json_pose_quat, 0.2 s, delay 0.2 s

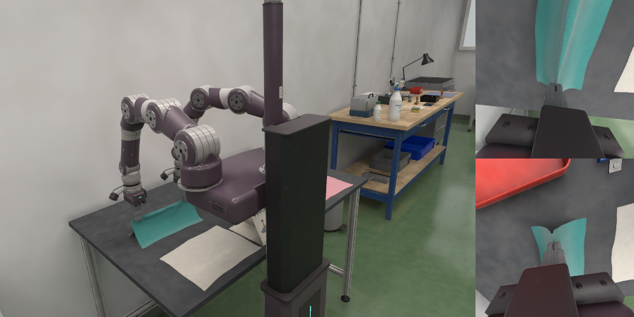R 488 -49 90, 0 0 -100, -100 4 0, 2. L 501 186 91, 0 0 -100, -100 5 0, 2. Base. Camera -637 730 761, 67 -66 -34, -72 -70 -4
{"right": {"position": [0.488, -0.049, 0.090], "rotation": [0.000, 0.692, -0.722, 0.001], "gripper": 0.002}, "left": {"position": [0.501, 0.186, 0.091], "rotation": [0.002, -0.691, 0.723, 0.000], "gripper": 0.002}, "base": [0.000, 0.000, 0.000]}

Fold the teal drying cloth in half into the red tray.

{"right": {"position": [0.496, -0.056, 0.133], "rotation": [0.005, 0.695, -0.719, 0.002], "gripper": 0.003}, "left": {"position": [0.505, 0.178, 0.134], "rotation": [0.002, -0.694, 0.720, 0.001], "gripper": 0.003}}
